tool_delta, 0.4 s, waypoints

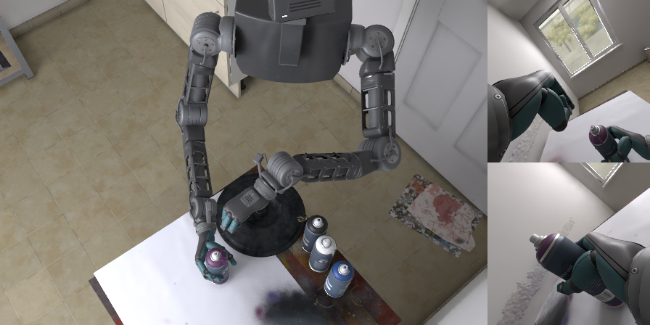R -72 1497 473, 73 0 -68, -68 0 -73, 46, tips 15 10 125, 21 77 126, 4 65 125, -12 70 122. L -57 1280 526, -38 87 -32, 66 50 56, 0, tips 21 -44 80, 18 -48 124, 6 -44 74, -10 -40 66. Camera 1599, -1 87 49, 100 1 0

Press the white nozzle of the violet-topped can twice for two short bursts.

R500500500500500500469t502529495i500485497m500492498r500496499 Lt500500500i500500500m500500500r500500500
